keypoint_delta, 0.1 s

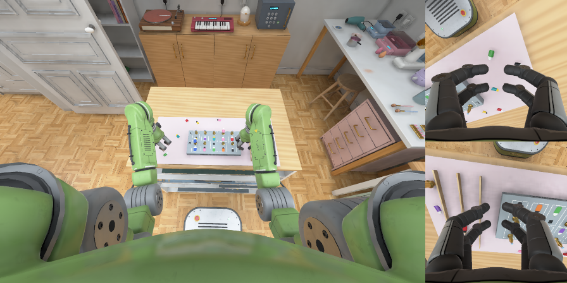R 170 696 365, 0 100 3, -99 0 -12, 21, tips 18 -18 147, 18 18 147, -18 18 146, -18 -18 146. L -267 689 365, 1 100 2, -86 0 51, 23, tips 18 19 131, 18 -20 131, -18 -20 131, -18 20 131. Base. Camera 784, 0 88 48, 100 0 0

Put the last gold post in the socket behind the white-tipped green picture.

R568500482505501506499501489t500500500i500500500m500499500r500500500 L511495493501499508499499491t500501500i500500500m500500500r500500500 B500500500
